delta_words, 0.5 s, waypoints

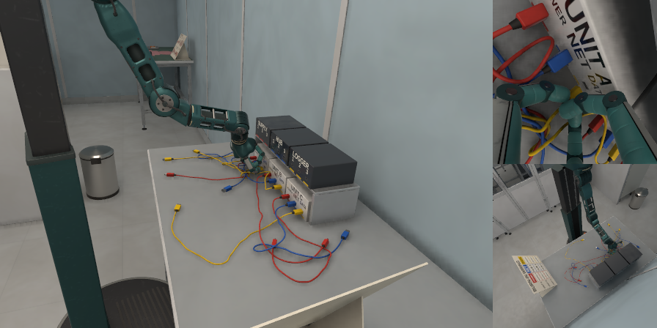R 71 571 1191, 57 80 18, 67 -32 -67, 14, tips 0 -16 139, -9 -5 126, -16 9 139. Base. Camera 596, 1 42 91, 100 -3 0

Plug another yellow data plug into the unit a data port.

R up 2 away 1 tipaway 0 close 14t500515489i500500500m520488484 B500500500
